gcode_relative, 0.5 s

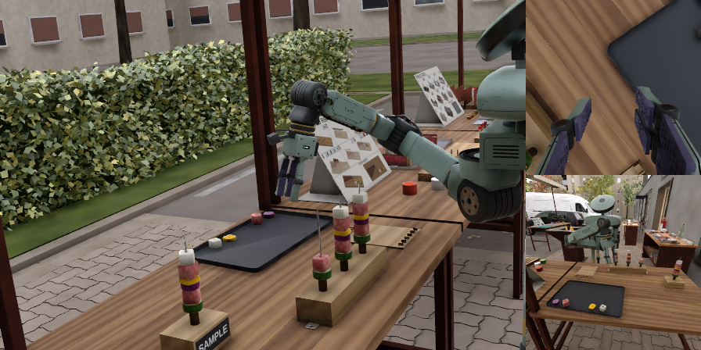R 672 160 1007, 17 24 -96, 79 -62 -1, 48. Base. Camera -79 1475 1437, 52 -82 -24, -86 -51 -9

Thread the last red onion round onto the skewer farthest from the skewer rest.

G91 G1 X76.1 Y-90.1 Z-33.6 A-0.3 B-0.1 C-14.6 S48.2
